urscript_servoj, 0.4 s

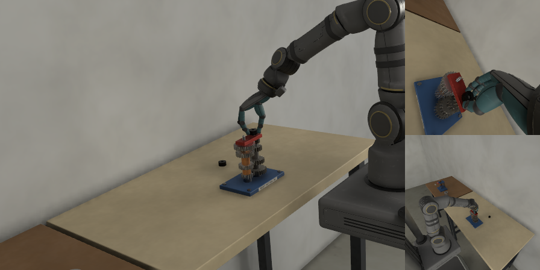R joints 17 -3 17 124 35 30 -53, 449 62 153, -1 0 -100, 89 46 -1, 16, tips 11 24 104, 21 52 106, 5 53 105. Torso joints 541. Base. Camera -443 1202 624, 66 -69 -31, -74 -66 -11
servoj([0.2999, -0.0546, 0.2981, 2.1710, 0.6103, 0.5265, -0.9272])
rq_move(204)
set_thumb([0.011, 0.024, 0.104])
set_index([0.021, 0.052, 0.106])
set_middle([0.005, 0.053, 0.105])
set_torso([0.541])
set_base([0.000, 0.000, 0.0000])

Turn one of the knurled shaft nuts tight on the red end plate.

servoj([0.9082, -0.2065, 1.0883, 2.2089, -0.1821, 0.4539, 0.5992])
rq_move(251)
set_thumb([0.018, 0.050, 0.094])
set_index([0.018, 0.036, 0.100])
set_middle([0.005, 0.039, 0.099])
set_base([0.000, 0.000, -0.0001])
